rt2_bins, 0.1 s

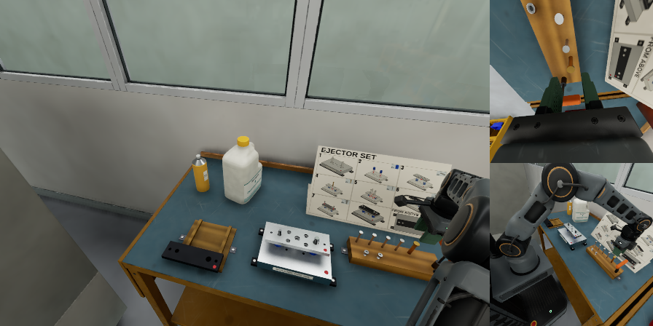R 502 -280 140, 0 0 -100, 100 -9 0, 34. Base. Camera 26 182 687, 79 14 -59, 17 -99 0

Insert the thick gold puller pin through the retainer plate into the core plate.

0 128 128 120 128 128 128 187 128 128 128
